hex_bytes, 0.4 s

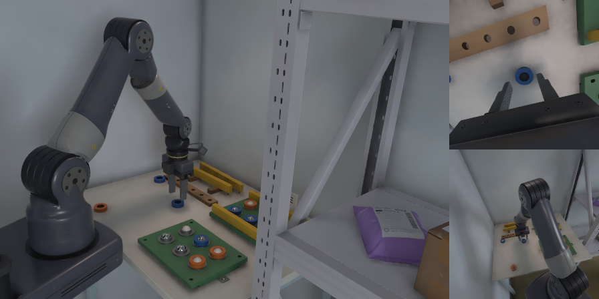R -121 634 1246, 1 100 0, 65 -1 -76, 52. Base. Camera 1481, 2 36 93, 100 -5 0

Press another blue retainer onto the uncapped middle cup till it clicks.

80280598C800800800880800800800
